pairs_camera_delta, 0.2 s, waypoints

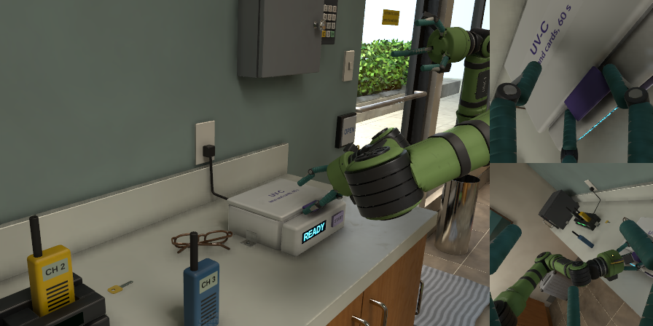R 375 -260 1039, -91 16 -39, -39 0 92, 102. L 152 81 1045, -59 49 65, 80 25 54, 70. Camera 464, 2 -96 -28

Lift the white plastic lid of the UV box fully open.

R: position x=+0 y=+0 z=+1 | L: position x=-1 y=+0 z=+1 rotation rx=-0.1 ry=+0.0 rz=-0.1 grip=-5
